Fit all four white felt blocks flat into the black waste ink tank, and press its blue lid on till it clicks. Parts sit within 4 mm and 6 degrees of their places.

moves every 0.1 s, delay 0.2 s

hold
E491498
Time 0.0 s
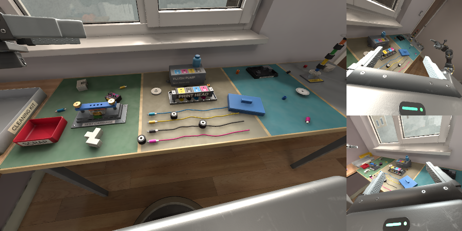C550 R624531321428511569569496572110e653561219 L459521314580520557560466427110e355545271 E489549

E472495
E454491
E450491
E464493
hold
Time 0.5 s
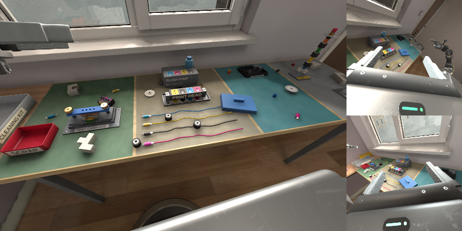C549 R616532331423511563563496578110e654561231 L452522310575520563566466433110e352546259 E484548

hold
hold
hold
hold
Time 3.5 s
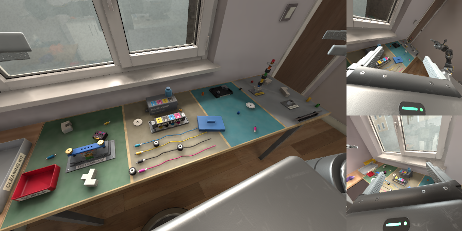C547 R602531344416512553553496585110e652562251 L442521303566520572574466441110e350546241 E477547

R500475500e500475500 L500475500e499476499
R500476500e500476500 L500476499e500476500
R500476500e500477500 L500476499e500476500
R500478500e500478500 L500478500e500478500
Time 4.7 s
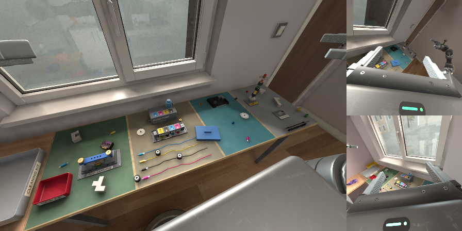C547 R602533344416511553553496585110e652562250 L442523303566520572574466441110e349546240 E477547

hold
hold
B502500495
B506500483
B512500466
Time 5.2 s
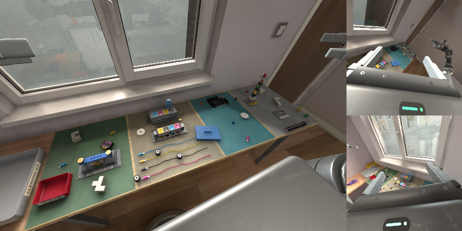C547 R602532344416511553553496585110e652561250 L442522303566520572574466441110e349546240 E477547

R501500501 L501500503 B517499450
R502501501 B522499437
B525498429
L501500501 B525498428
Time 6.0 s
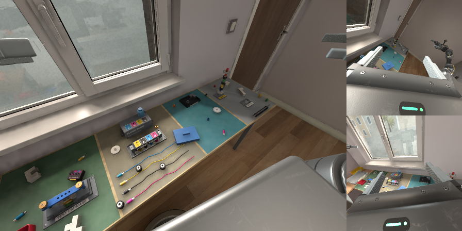C547 R603532344416512553553496585110e652561250 L442522303567520572574466441110e350546240 E477547

R499499499 B507500479
L499499497
R498498498
hold
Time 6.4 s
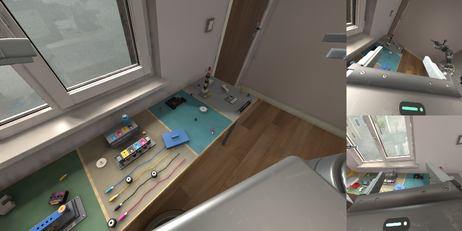C547 R603533344416512553553497585110e652561249 L442522303567520572574466441110e350546240 E477547

R499500501
hold
hold
hold
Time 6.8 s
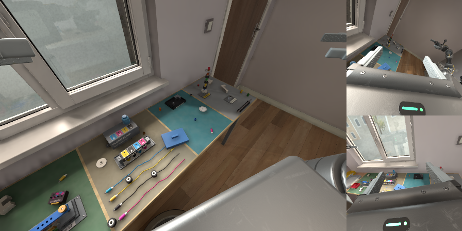C547 R602532344416511553553496585110e652561251 L442522303566520572574466441110e350546241 E477547

hold
hold
hold
L495506499500500500472
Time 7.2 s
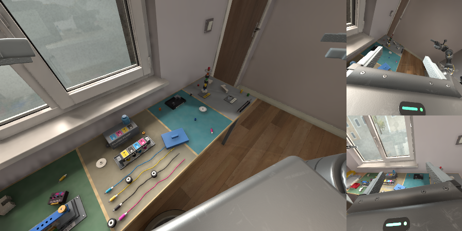C547 R602532344416511553553496585110e652561250 L442522303566520572574466441110e349546240 E477547

L488514497500500501500
L475526494498500503500
L466535491496499505500
L460541490495499507500
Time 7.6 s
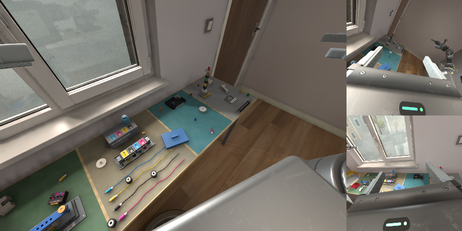C547 R602532344416511553553496585110e652561250 L440524302566520572574467441109e348549237 E477547

L459544490494499509500
L459544490493500510500
L459544490493500510500
L458545490493499510500
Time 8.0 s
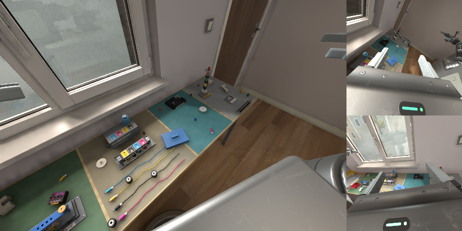C547 R602532344416512553553496585110e652561250 L426540299563530571577470444082e344558220 E477547

L458545490492499510500
L458545489492500510500
L459544490493500509500
L458545490493500509500
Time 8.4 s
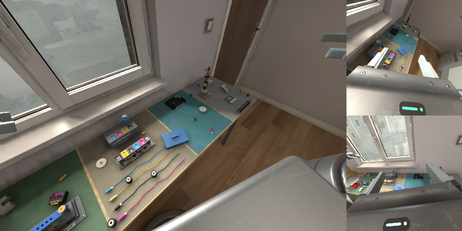C547 R602532344416511553553496585110e652561250 L411555295559543569581475447082e344560201 E477547

L458544490492500510500
L458544490492500510500
L458545490492500510500
L458545490492500510500
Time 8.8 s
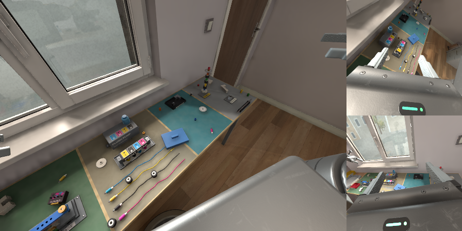C547 R602532344416511553553496585110e652561250 L393575291552559562584481449082e345559191 E477547

L458544490492500510500
L459544490492500509500
L459544490492500509500
L459544490492501509500
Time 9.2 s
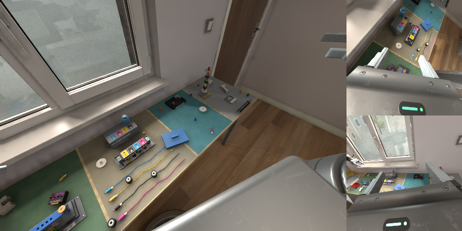C547 R602532344416511553553496585110e652561250 L376593287543571555586486450082e346559188 E477547

L458544490492501509500
L458545490492501509500
L459544491492501509500e499506512
L460545491492501509500e499505513
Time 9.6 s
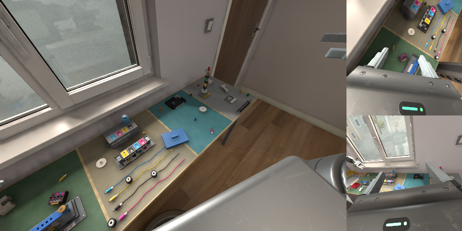C547 R602532344416511553553496585110e652561250 L359611282535581546586491450082e345563191 E477547

L459544491492501509500e498505517
L459545491492501509500e498505519
L459544491492501509500e498507522
L460545491492501509500e498508525
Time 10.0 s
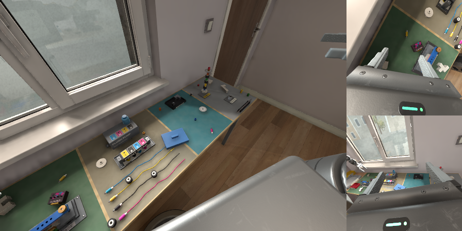C547 R602532344416511553553496585110e652561250 L343629278526589536586495450082e345565196 E477547

L461545491492502508500e500509527
L464542493493501507500e501510528
L468539494495501505500e502512528
L478531496497500503500
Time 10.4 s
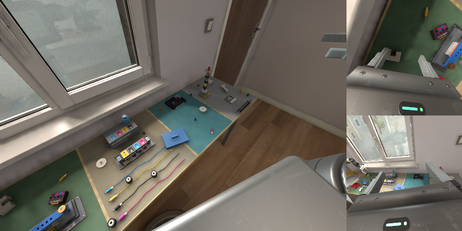C547 R602532344416511553553496585110e652561250 L329645274518595527585498448082e345568205 E477547

L486520499499500502500
L495509501
L498503500
hold
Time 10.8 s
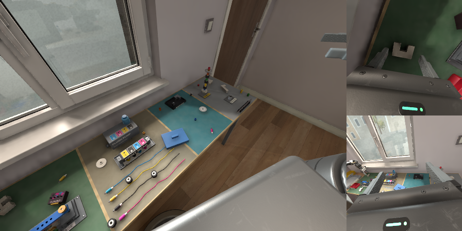C547 R602532344416512553553496585110e652561250 L318660272514597520585499447082e346572214 E477547

hold
hold
L501505502
L502510502
L503513502
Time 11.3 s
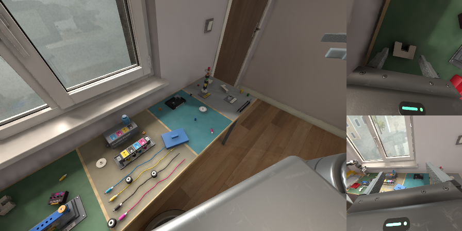C547 R602532344416511553553496585110e652561250 L317661272513597520585500447082e346573214 E477547

L502513502
L501512502
L500510500
L500505500
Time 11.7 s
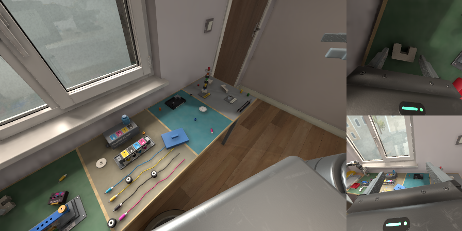C547 R602532344416511553553496585110e652561250 L318665273513597520585500447082e346575216 E477547

hold
L500500501
hold
hold
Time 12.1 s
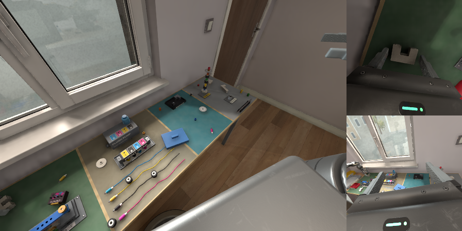C547 R602532344416511553553496585110e652561250 L318668273513597520585500447082e347577217 E477547

L500500500500500500473
hold
hold
hold
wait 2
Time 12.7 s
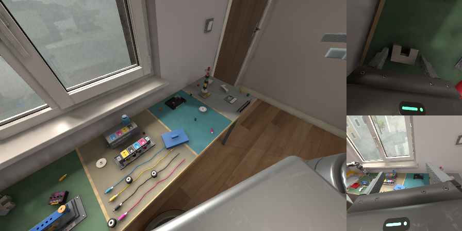C547 R602532344416511553553496585110e652561250 L318668273513597520585500447082e347577217 E477547

hold
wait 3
R495506502500500500460 L500492500
R488513506500500500460 L502483501500499500500
R478523513499501499460 L510472506500495500500
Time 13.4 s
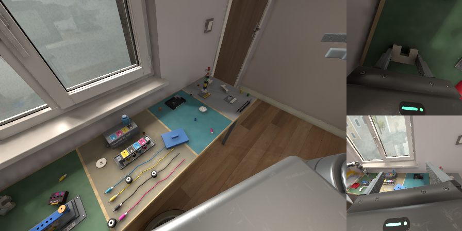C547 R602532344416511553553496585110e652561250 L318668273513597520585500447063e347577217 E477547

R470530519499502499469 L520466511500490500500
R463534525499503498500 L526464515500485500500
R460535527498503498500 L528466516500482500500
R459534529498504497500 L528468516500481500500
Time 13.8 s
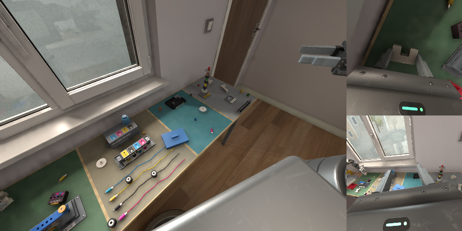C547 R593542350417513554554497584062e652564252 L323656276511597522589500455063e345572212 E477547

R459533529498504497500e500498529 L528469516500481499500
R459533529497505496500e499496535 L529469517500480499500
R460533528497505496500 L529469517500480499500e498487508
R460534528497506496500 L530469517500480500500e498483512
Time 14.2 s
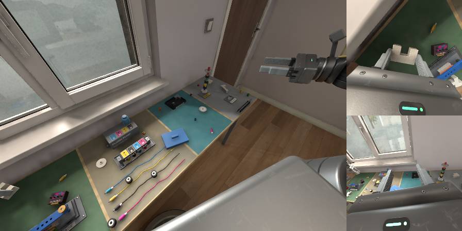C547 R576555361420517557558497581062e652565262 L334643282504597524598500480063e345569208 E477547

R459535528496506496500 L530470516500480500500e498480515
R460535527496507496500 L530471517500480499500e500482520
R460537526495507496500e488484550 L530471517500480499500e501481524
R461539524495508495500 L530470517500480499500e501475528
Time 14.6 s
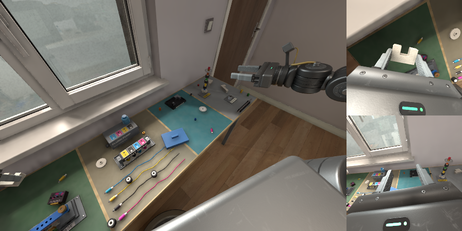C547 R560568372426525562564497577062e651561277 L346631289497597524600501507063e344562212 E477547

R462543522494509494500 L530472516499480500500e504469531
R464544519494510494500 L530469517500480500500e506461532
R466547515493510494500 L531470517500480500500e510458535
R470550509492511494500 L531471516500481499500e513458534
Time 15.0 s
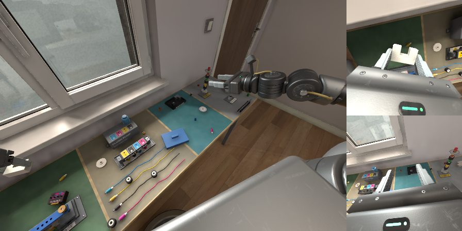C547 R545584382435534568572498570062e645556298 L358619296491597523594500534063e345553222 E477547

R474553502491513494500 L531471516499480499500e517459537
R482555494489514494500 L530472515499480500500e520459536
R490555486488514494500 L531472516500480500500e524458535
R499550480489514494500 L532472516500480500500e528457533
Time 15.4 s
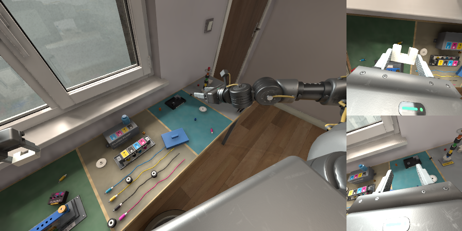C547 R533605384450547572582499558062e632553318 L370608302486597520581500558063e349537236 E477547

R505544477491512495500 L533472516500480499500e533456532
R506532482494508497500 L533474516500482500500e535457529
R506522488e497512502 L531477515500485500500e536461525
R503511494e502510498 L525485512500490500500e529472518
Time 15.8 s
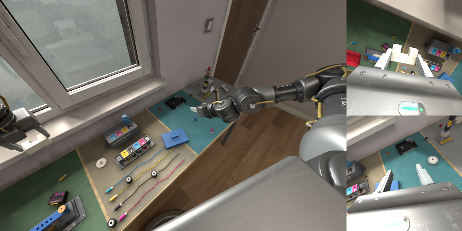C547 R532622378465559573590500544062e620555331 L381598308482597516565500576063e360520249 E477547

R502504498e502505498 L517494508e519484512
L508499504
hold
L499501500
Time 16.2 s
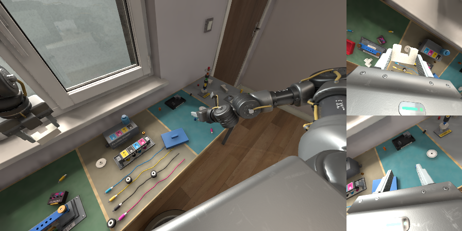C547 R533628374467561572591500541062e619558331 L391592313479597513553500585063e371507257 E477547

hold
hold
hold
hold
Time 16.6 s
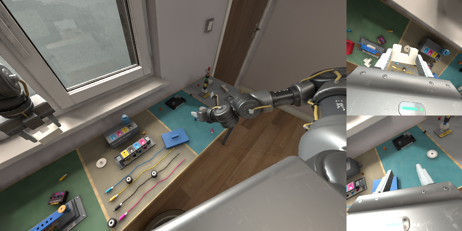C547 R534628375467561572591500541062e620558331 L392592313479597513553500585063e372507258 E477547

B500500496
B500500488
B500500477
R502500500 L502499501 B500500468
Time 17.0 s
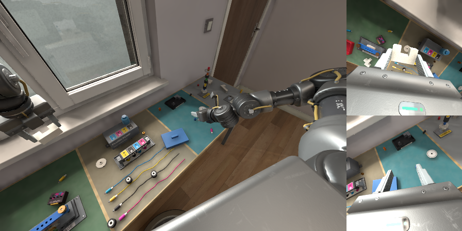C547 R534628375467561572591500541062e620558331 L392592313479597513553500585063e372507258 E477547

B500500459
B500500452
R501500499 B500500443
L501500500 B500500437
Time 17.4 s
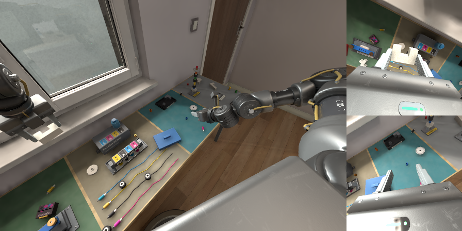C547 R534628375468561572591500541062e618558333 L392592314479597513553500585063e372507255 E477547

B500500431
B500500426
R501500500 B500500421
L500499500 B500500417
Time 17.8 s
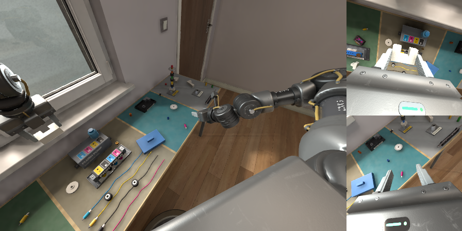C547 R534628375468561572591500541062e620558330 L392592314479597513553500585063e373507258 E477547

B500500414
B500500413
L501500500 B500500413
B501500414
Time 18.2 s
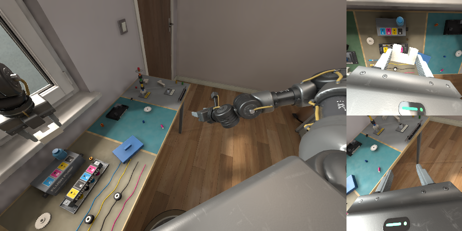C547 R534628375467561572591500541062e617558334 L392592314479597513553500585063e372507254 E477547

B501500414
B500500416
B500500421
B500500425
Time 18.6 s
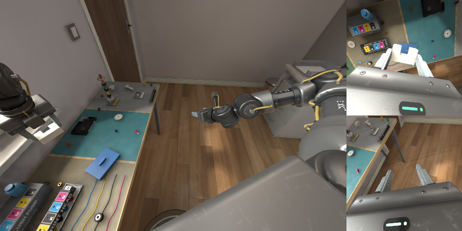C547 R534628374467561572591500541062e617558334 L393592314479597513553500585063e372507254 E477547

B500500431
L499500499 B500500437
B500500444
B500500451
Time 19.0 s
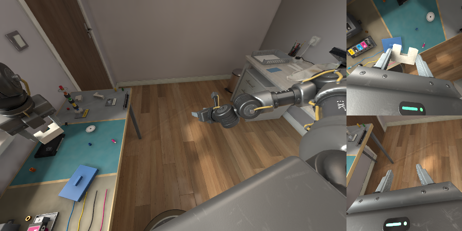C547 R534628374467561572591500541062e618558333 L392592314479597513553500585063e372507255 E477547

R499500500 L499500499 B500500459
B500500469
R498500500 L498500499 B500500478
B500500487
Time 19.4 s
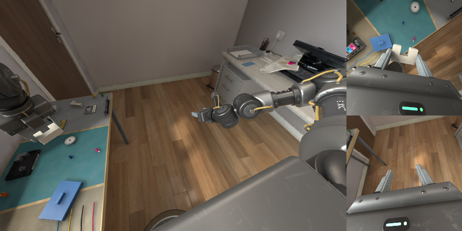C547 R534628375467561572591500541062e619558331 L392592314479597513553500585063e372507257 E477547

R498499500 L498500499 B501500495
B505500500
B512500500
B520500500
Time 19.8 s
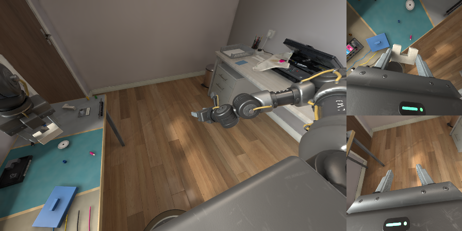C547 R534628375467561572591500541062e620558331 L392592313479597513553500585063e372507258 E477547

B527500500
B534500500
B540500499
B546500499
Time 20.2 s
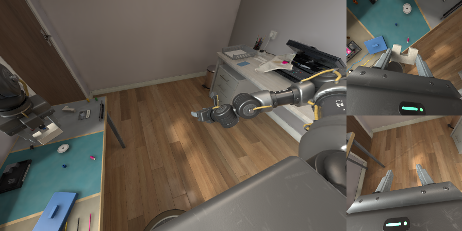C547 R534628375467561572591500541062e620558330 L392592314479597513553500585063e373507256 E477547

B552500499
B557500499
B562500499
B566500500
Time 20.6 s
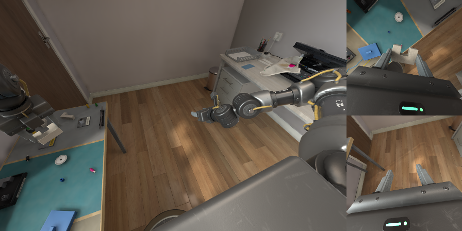C547 R534628375467561572591500541062e621558329 L392592314479597513553500585063e373507255 E477547

B570500500
B573500500
B576500499
B577500499
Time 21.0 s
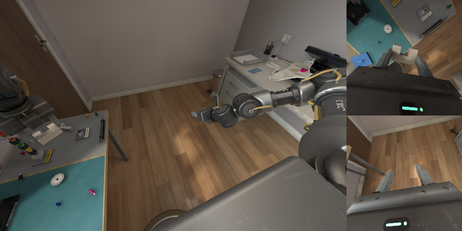C547 R534628375467561572591500541062e621558328 L392592314479597513553500585063e374507254 E477547

B578500500
B577500500
B577500500
B575500499
